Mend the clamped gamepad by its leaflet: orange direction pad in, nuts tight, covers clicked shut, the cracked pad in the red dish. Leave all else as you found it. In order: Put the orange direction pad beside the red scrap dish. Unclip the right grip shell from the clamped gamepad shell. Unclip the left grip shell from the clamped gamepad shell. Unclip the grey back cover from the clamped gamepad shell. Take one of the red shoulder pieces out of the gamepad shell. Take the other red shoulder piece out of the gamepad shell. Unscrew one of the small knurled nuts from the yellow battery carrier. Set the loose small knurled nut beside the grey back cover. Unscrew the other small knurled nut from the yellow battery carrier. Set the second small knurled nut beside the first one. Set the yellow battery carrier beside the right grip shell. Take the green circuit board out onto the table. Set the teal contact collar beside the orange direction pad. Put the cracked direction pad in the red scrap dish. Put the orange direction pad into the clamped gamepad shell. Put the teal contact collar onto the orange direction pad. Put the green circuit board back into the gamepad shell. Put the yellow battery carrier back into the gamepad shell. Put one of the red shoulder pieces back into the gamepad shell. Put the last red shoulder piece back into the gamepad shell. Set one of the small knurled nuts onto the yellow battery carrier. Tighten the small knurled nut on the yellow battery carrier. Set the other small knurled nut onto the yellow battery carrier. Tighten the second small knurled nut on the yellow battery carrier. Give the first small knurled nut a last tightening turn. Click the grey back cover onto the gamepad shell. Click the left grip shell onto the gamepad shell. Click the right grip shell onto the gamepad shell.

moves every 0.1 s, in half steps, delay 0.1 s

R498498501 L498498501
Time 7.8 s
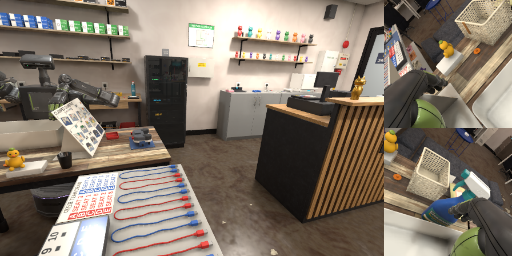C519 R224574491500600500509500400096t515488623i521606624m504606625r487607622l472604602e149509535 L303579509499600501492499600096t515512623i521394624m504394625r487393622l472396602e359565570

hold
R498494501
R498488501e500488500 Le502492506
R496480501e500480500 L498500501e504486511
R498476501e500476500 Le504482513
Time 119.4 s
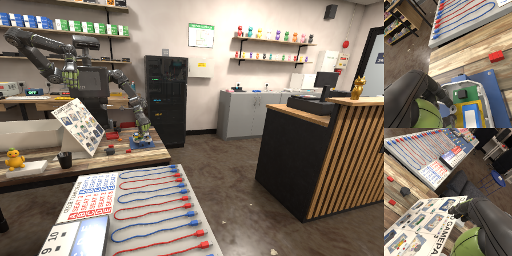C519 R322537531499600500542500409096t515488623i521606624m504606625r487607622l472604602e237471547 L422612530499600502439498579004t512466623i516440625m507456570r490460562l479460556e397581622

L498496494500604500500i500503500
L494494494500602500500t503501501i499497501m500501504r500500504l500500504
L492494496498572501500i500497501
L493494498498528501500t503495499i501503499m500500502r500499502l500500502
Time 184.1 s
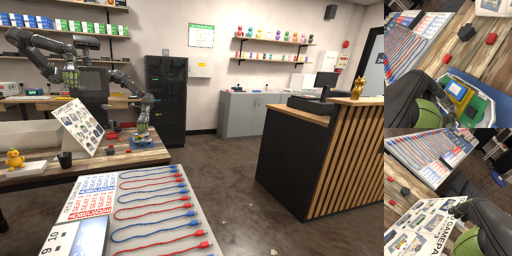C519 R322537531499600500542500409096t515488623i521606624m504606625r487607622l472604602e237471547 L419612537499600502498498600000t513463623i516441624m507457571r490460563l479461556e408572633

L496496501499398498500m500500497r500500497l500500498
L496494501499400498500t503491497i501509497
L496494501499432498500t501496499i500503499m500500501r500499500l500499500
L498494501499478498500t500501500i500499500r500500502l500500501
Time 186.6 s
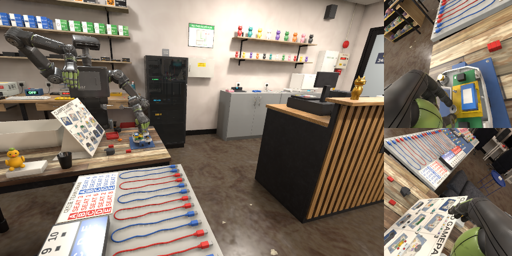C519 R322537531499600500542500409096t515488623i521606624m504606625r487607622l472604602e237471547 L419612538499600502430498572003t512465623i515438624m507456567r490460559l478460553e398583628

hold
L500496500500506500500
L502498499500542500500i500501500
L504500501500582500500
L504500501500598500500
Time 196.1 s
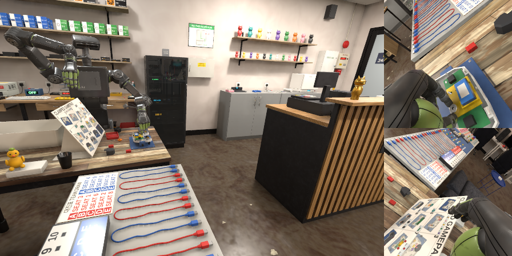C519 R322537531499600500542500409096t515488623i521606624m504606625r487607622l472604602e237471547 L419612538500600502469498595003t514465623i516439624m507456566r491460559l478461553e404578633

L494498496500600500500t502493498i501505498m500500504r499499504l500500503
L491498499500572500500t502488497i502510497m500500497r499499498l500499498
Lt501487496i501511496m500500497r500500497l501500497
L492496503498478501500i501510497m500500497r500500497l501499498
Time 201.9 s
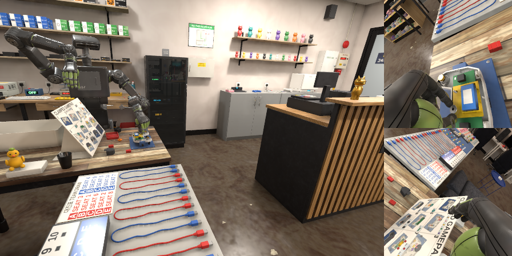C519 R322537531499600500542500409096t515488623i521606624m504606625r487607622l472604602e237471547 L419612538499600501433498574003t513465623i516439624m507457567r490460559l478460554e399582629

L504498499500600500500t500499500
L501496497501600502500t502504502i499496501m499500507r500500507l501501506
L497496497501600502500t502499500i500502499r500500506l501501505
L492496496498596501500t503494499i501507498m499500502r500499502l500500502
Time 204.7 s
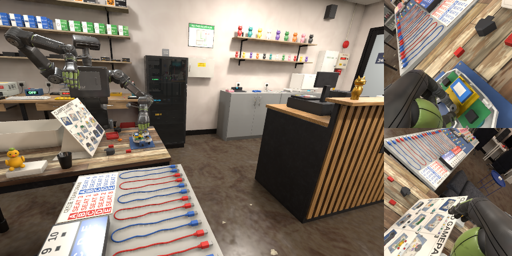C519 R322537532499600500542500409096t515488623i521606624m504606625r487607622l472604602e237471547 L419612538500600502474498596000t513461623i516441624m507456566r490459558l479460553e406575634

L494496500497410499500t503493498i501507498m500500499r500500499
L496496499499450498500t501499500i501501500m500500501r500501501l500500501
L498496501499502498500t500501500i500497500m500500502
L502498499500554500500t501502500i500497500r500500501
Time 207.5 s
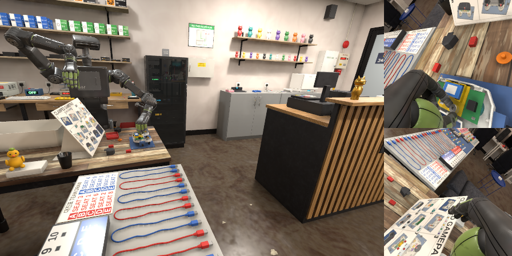C519 R322537531499600500542501409096t515488623i521606624m504606625r487607622l472604602e237471547 L419612537500600501535499594000t515463623i516441624m507457570r490460562l479461557e408570628

L493496504500434500500m500500497r500500497l501499498e489528531
L493496504497408499500m500500497l501499498e476544529
L494496502497400499500i501510497m500500497r500500497l500500498e468544513
L494496502497398499500m500500497l500500498
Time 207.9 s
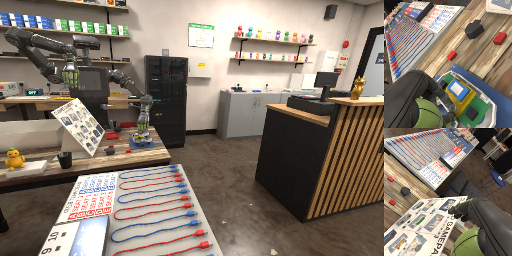C519 R322537531499600500542500409096t515488623i521606624m504606625r487607622l472604602e237471547 L419612537500600502487498599000t513462623i516440624m507457567r491460559l479460554e406575633

L494496500497396499500
L496496499497418499500t503494498i501505498m500500499
L498496501499460498500t500499500i500499500m500500502r500500501l500500501
Lt501502500i500497500
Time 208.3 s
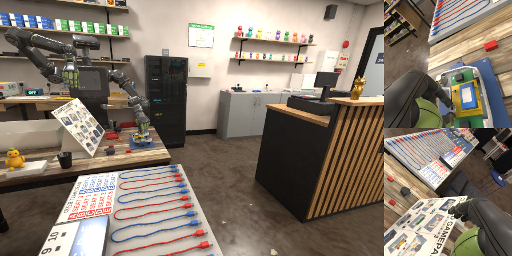C519 R322537531499600500542500409096t515488623i521606624m504606625r487607622l472604602e237471547 L419612538499600502432498573000t512462623i516441624m507457565r491460558l479460553e399582629

hold
hold
Li500502500
hold
L498496501500522500500
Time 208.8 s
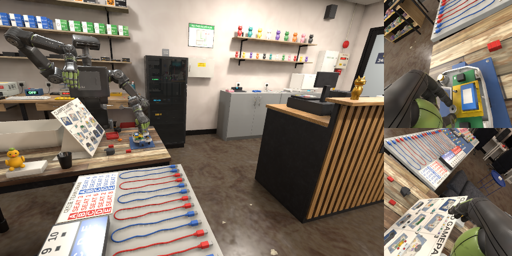C519 R322537531499600500542500409096t515488623i521606624m504606625r487607622l472604602e237471547 L419612538499600502430498572002t512465623i516439624m507457567r491460559l479460554e398583629

L502496499500564500500
L504496501500592500500
L504496499498598501500
L501498496500598500500t502501501i499498501m499500507r499500507l500501506
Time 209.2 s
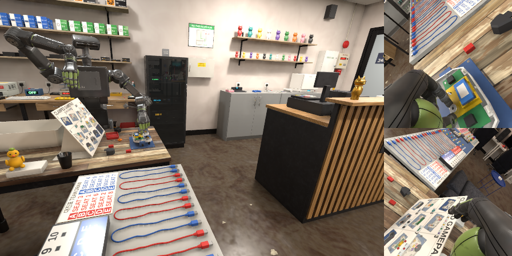C519 R322537531499600500542500409096t515488623i521606624m504606625r487607622l472604602e237471547 L419612538500600502473498596002t513465623i516440624m507457567r491460559l479460554e403578633

L495498497500600500500t503495499i501504499m499500506r499500505l500501504
L493494498500584500500t503489497i502510497m500499501r499499501l500500501
L494496500500542500500t502487496i502513496m500500497r500500497l501499497
L494496502498492501500r500500497
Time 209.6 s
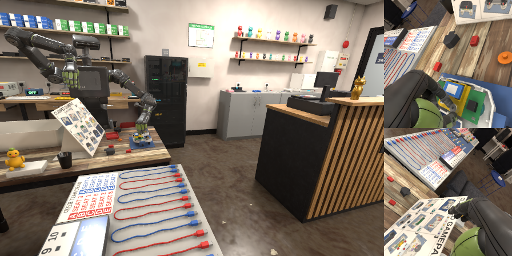C519 R322537531499600500542501409096t515488623i521606624m504606625r487607622l472604602e237471547 L419612537501600501535498594000t515463623i516441624m506456571r490459563l478460557e407571629

L493496504498444501500t502488496m500500497r500499497l501499498
L493496504500414500500t503487496m500500497r500499497l500500498e491528535
L493496504498404501500t504488496m500500497l500500498e482532521
L492496503498400501500t504491497i502509497m500500497r500499497l500500498e473536501
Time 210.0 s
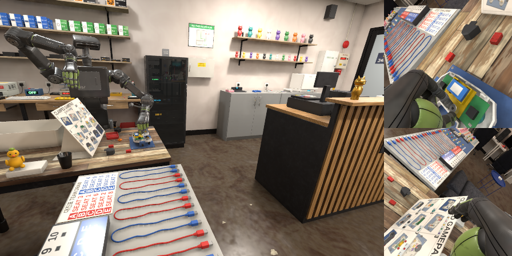C519 R322537531499600500542500409096t515488623i521606624m504606625r487607622l472604602e237471547 L419612537500600502493498600000t513462623i516441624m506456567r490459559l479460554e407574633

L492496501498396501500t504493498i501508498m500500497l500499498
L494496500497408499500t503495499i501505499m500500499r500500499l500500499
L496494501497446499500t501498500i500501500m500500501r500501501l500500501
L498496501499496498500t500501500i500498500m500500502
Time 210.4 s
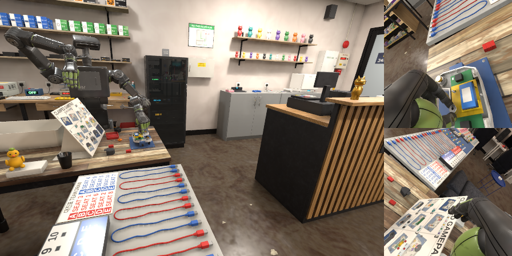C519 R322537531499600500542500409096t515488623i521606624m504606625r487607622l472604602e237471547 L419612538499600501432498574000t513463623i516441625m506457564r490459557l478459552e400581630

L502498499499548498500t500503500i499496500
L504498501500586500500
L504496499500598500500i500498500
L501496496499598498500t500498500i500502500
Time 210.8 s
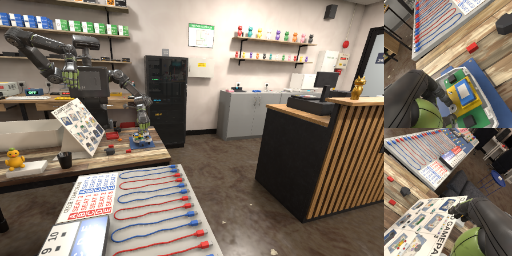C519 R322537531499600500542500409096t515488623i521606624m504606625r487607622l472604602e237471547 L419612538499600502468498595004t513466624i515437625m507456566r490459558l478459553e403578633

L499496496500598500500t500499500m500500501r500500501
L495496497500590500500t502501501i500502501m500500508r500501508l501502507
L491496499498556501500t502498500i500502500l501502506
L492496501500514500500t503492498i501508498m500500504r500500503l501501503
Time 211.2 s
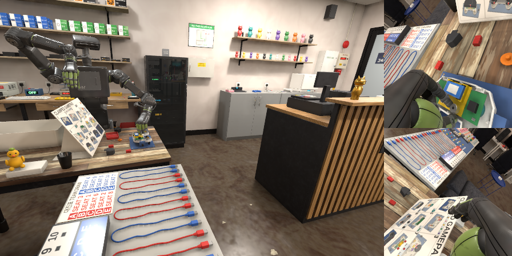C519 R322537531499600500542501409096t515488623i521606624m504606625r487607622l472604602e237471547 L419611536500600501533499594003t513466624i516439625m507457570r490460562l479461557e408571629

L495498504500462500500t502501500i500501500m500500502r500500502l500500501
L497498505499424498500i500499500r500500501l500500501
L496498506497406499500t502503501r500500502e487528530
L495498504498402501500
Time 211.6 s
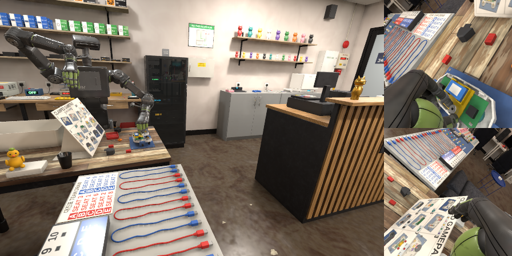C519 R322537531499600500542500409096t515488623i521606624m504606625r487607622l472604602e237471547 L419612537500600502500498600004t515466624i516439625m507457574r490460566l479461559e408572632

L496498501498400501500
L498496501500398500500t499503500i499497500
L497496503499430498500t499504500i499496500
L499496503499476498500
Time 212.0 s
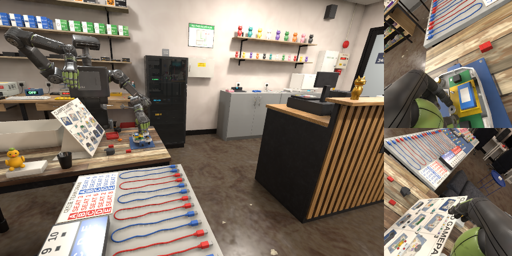C519 R322537531499600500542501409096t515488623i521606624m504606625r487607622l472604602e237471547 L418612538498600501434498575007t515468625i515438625m507457574r490460566l479461560e402580631

L501498504500532500500
L505498503502576499500t501502500
L506498500502596499500
L503498495500600500500t500498500i500502500
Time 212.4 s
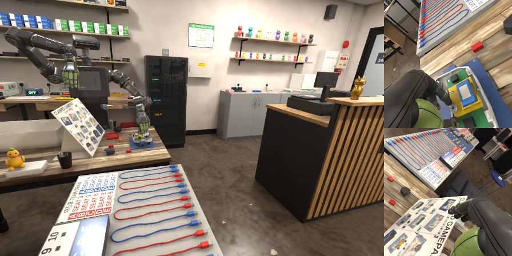C519 R322537531499600500542500409096t515488623i521606624m504606625r487607622l472604602e237471547 L419612538500600502460498592011t515471625i515435625m507457574r490460566l479461560e403578633

L498498494500600500500t500494499i500503499
L494498496500598500500t501489498i502508498m500500498r500499498l500499498
L493496498498572501500t501487496i502511497m500500497r500500497l501500497
L494496500498532501500t501487496i502512497m500500497r500500497l501500497
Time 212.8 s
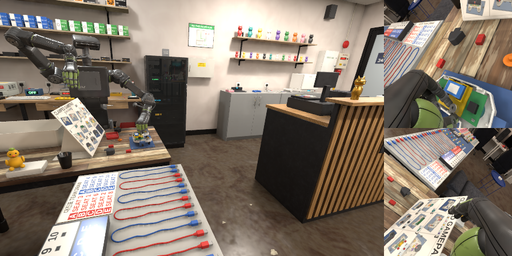C519 R322537531499600500542500409096t515488623i521606624m504606625r487607622l472604602e237471547 L419612537501600502529498596001t515465624i516440624m507457573r490460565l478461559e408571630

L494496502500482500500t501489496i501511496m500500497r500500497l501499497
L493496504500436500500t502488496m500500497r500500497l501500497e491526530
L494496506498410501500t503488496i502511496m500500497r500500497l500500498e484536533
L495496504498402501500m500500497r500500497l500500498e479536518
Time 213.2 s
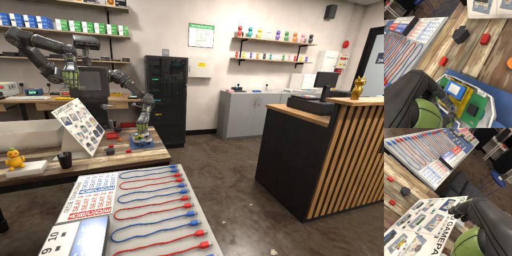C519 R322537531499600500542501409096t515488623i521606624m504606625r487607622l472604602e237471547 L419612537500600502507498600000t513462623i516441624m507457569r490460561l479460555e408572631

L494496502497398499500t505489497m500500497l500500498
L492494503497396499500i502512496m500500497r500499497l500499498
L494494500497414499500t503494498i501507498m500500499r500500499l500500499
L496494499497454499500t500499500i500501500m500500502r500500501l500500501
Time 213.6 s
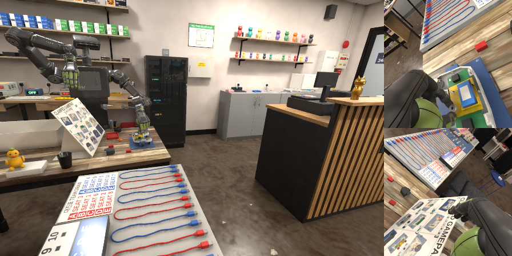C519 R322537531499600500542500409096t515488623i521606624m504606625r487607622l472604602e237471547 L419612538499600502439498579000t513462623i516441624m507457566r490459558l479460553e402580632

L498494501499506498500t500502500i500498500m500500502
L502496499500558500500t500502500i500497500
L506498498500590500500
L506496498499598498500
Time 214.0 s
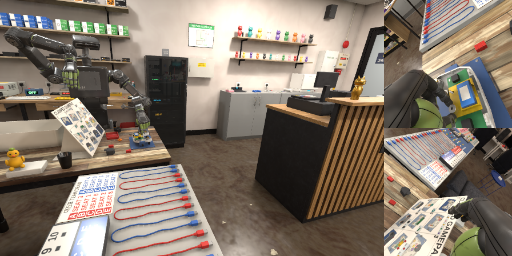C519 R322537531499600500542500409096t515488623i521606624m504606625r487607622l472604602e237471547 L419612538499600502454498589003t513465623i516438625m507457567r490460560l479460554e402580632

L501496497499598498500t502502501i499498501m499500507r500500506l500501506
L497496497500598500500t503496499i500504499m499500505r500500505l500501505
L492496496500586500500t503491498i501507498m500499500r499499501l500499501
L493496498500548500500t502486496i502512496m500500497r500500497l501499497
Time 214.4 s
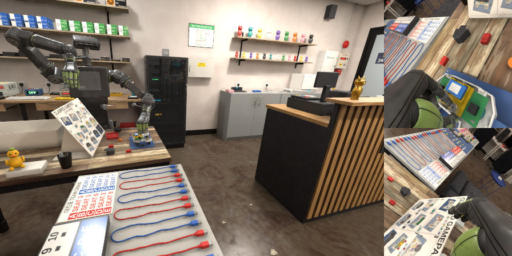C519 R322537531499600500542500409096t515488623i521606624m504606625r487607622l472604602e237471547 L420612537500600502524498597002t515464623i516439624m506457572r490460564l478461558e408572631

L494496500498502501500t502487496i502511497m500500497r500500497
L493496504498454501500m500500497r500500497l501499498
L493496504500420500500t503487496m500500497r500500497l500500498e481538532
L493496504498404501500i501511496m500500497l500500498e468548519
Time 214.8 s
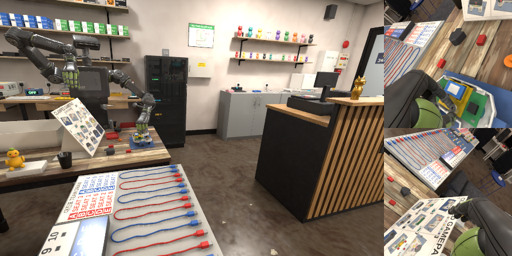C519 R322537531499600500542501409096t515488623i521606624m504606625r487607622l472604602e237471547 L419612537500600502514498599000t513461623i517441624m506456568r490459560l479460555e408571631

L492496503498400501500t505489496i501511496m500500497r500499497l500500498e465544503
L492496503497398499500t506491497i501509497m500500497l500499498
L494496500497400499500t504494498i500506498m500500498
L496494499497436499500t501498500i500502500m500500501r500501501l500500501
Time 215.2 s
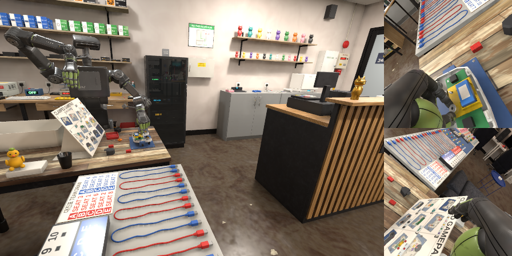C519 R322537531499600500542500409096t515488623i521606624m504606625r487607622l472604602e237471547 L419612538499600501445498583000t513462623i516441624m507456564r490459557l479459552e401580632

L496494501499478498500t499500500i500499500
L498496501t500502500i500496500m500500502
hold
Lt501502500
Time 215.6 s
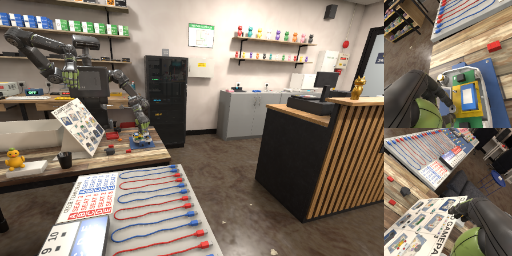C519 R322537531499600500542501409096t515488623i521606624m504606625r487607622l472604602e237471547 L419612538499600501430498572002t511464623i516438624m507456566r490460558l478460553e398583629

Li500501500
L498496501500506500500
L503498501500542500500
L506498500502580499500
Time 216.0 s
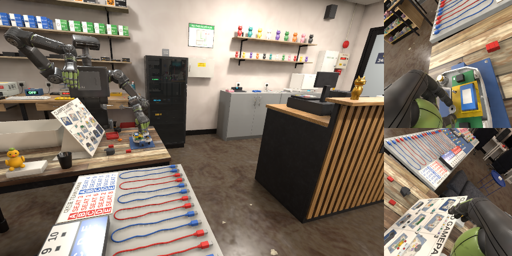C519 R322537531499600500542500409096t515488623i521606624m504606625r487607622l472604602e237471547 L418612538499600501435498576003t512465623i516438625m507456566r490460558l478460553e398583629

L506498500500598500500
L501496497500600500500t503503501i499499501m500500508r500500508l501501506
L497496497500600500500
L492496496500598500500t503501501i500501501
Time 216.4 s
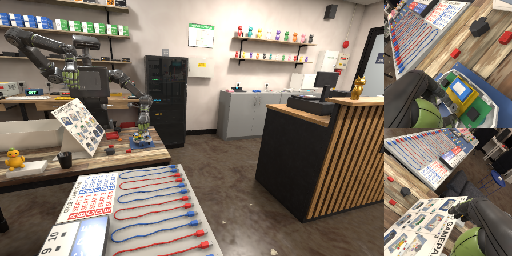C519 R322537531499600500542500409096t515488623i521606624m504606625r487607622l472604602e237471547 L420612537500600502500498600005t513467624i515438625m507457570r491460562l479460556e405576633

L493496498498564501500t501496499i500503499r499500501
L494498500498518501500t501489497i501508497m500500498r500499498l500500499
L497498503500466500500t499500500i500501500m500500501r499500500l500500501
L497496505500426500500t500501500i500498500r500500501
